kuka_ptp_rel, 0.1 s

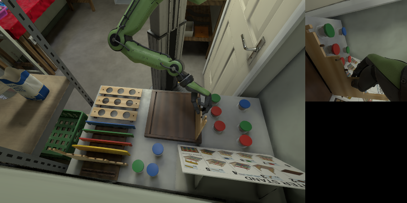R joints -27 44 121 -31 -11, 433 -342 146, 55 -49 -67, 74 66 13, 1, tips 16 38 124, 24 54 125, 7 55 125, -10 38 58. Torso joints 802. Base. Camera 536 -678 741, -42 31 -85, 67 74 -6

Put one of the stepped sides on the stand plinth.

PTP_REL {A1 0.01, A2 -0.14, A3 -0.01, A4 0.01, A5 -0.14}
GRIP(0.0)
